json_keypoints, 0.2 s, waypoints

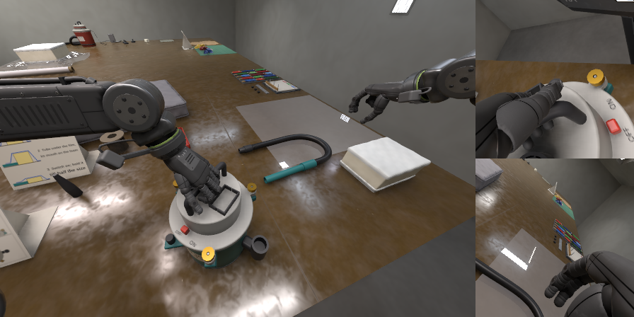R 551 -343 353, 25 5 -97, 95 20 25, 32, tips 12 17 105, 20 62 105, 5 61 105, -8 34 55, -18 33 50. L 344 109 270, 7 25 -96, 25 93 26, 0, tips 54 -80 67, 20 -68 88, 1 -75 94, -11 -66 89, -27 -82 80. Base. Head 0 43. Camera 139 2 569, 73 0 -68, 0 -100 0
{"right": {"points": [520.8, -349.1, 469.3, 526.2, -348.3, 346.7, 575.0, -337.7, 359.8], "thumb": [12.2, 17.2, 104.6], "index": [20.3, 61.6, 105.0], "middle": [5.4, 61.4, 104.9], "ring": [-8.4, 33.7, 55.4], "little": [-17.8, 32.6, 50.1]}, "left": {"points": [334.8, 78.2, 385.3, 346.1, 118.0, 272.2, 341.0, 99.4, 266.9], "thumb": [54.3, -79.9, 67.2], "index": [19.8, -68.0, 88.2], "middle": [0.9, -75.2, 93.7], "ring": [-11.1, -65.9, 88.8], "little": [-27.0, -81.8, 80.0]}, "base": [0.0, 0.0, 0.000], "head": [-0.001, 0.750]}

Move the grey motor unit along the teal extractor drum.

{"right": {"points": [519.8, -350.4, 469.6, 524.9, -349.4, 346.9, 574.4, -338.7, 360.2], "thumb": [12.3, 17.2, 104.6], "index": [20.2, 62.2, 105.0], "ring": [-8.4, 33.7, 54.8], "little": [-17.5, 32.6, 49.8]}, "left": {"points": [332.0, 74.1, 389.4, 343.5, 115.6, 276.9, 338.1, 97.2, 271.3], "thumb": [55.1, -79.1, 66.9], "index": [19.7, -68.7, 88.4], "middle": [3.9, -90.8, 92.2], "ring": [-10.9, -66.0, 89.0], "little": [-27.0, -80.5, 80.7]}, "base": [-0.1, -0.1, 0.000], "head": [0.001, 0.750]}
